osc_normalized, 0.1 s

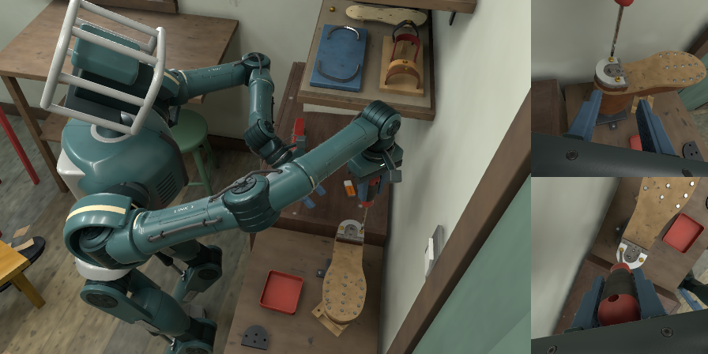R 593 -65 373, 7 -5 -100, -88 -47 -4, 32. L 479 -11 281, 67 -47 -57, -56 -83 1, 41. Base. Camera 367 -731 1186, -1 65 -76, 100 2 0

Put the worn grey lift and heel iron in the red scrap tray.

[-0.002, -0.002, 0.002, 0.013, 0.001, -0.326, 1.00, 0.000, 0.000, 0.000, 0.000, 0.000, 0.000, 0.25, 0.000, 0.000, 0.000]
